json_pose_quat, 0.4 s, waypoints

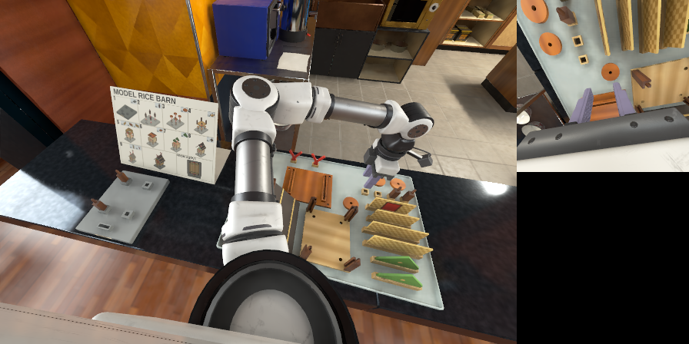R 661 -280 136, 0 0 -100, -99 11 0, 36. Base. Head 8 52. Camera 244 10 650, 61 9 -79, 14 -99 0
{"arm": {"position": [0.661, -0.280, 0.136], "rotation": [0.001, -0.667, 0.745, 0.002], "gripper": 0.036}, "base": [0.000, 0.000, 0.000], "head": [0.140, 0.909]}

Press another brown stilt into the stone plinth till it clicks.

{"arm": {"position": [0.687, -0.415, 0.107], "rotation": [0.002, -0.664, 0.748, -0.004]}}
